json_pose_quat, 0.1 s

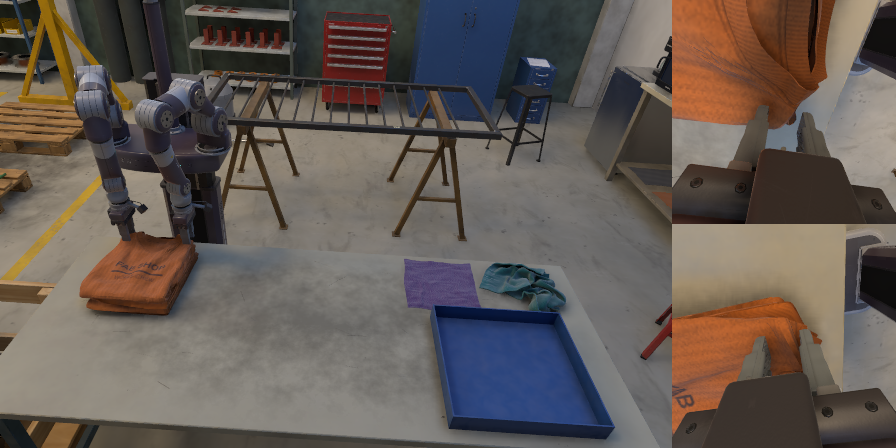R 270 -100 910, 0 0 -100, -100 -1 0, 33. L 264 121 909, 0 0 -100, -100 0 0, 33. Base. Camera 1564 687 1952, -81 -1 -58, -5 100 5
{"right": {"position": [0.270, -0.100, 0.910], "rotation": [0.001, 0.711, -0.703, -0.001], "gripper": 0.033}, "left": {"position": [0.264, 0.121, 0.909], "rotation": [0.001, 0.708, -0.706, -0.001], "gripper": 0.033}, "base": [0.000, 0.000, 0.000]}

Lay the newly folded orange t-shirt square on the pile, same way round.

{"right": {"position": [0.271, -0.100, 0.903], "rotation": [-0.002, 0.711, -0.703, 0.000]}, "left": {"position": [0.264, 0.121, 0.903], "rotation": [0.000, 0.708, -0.706, 0.000]}}
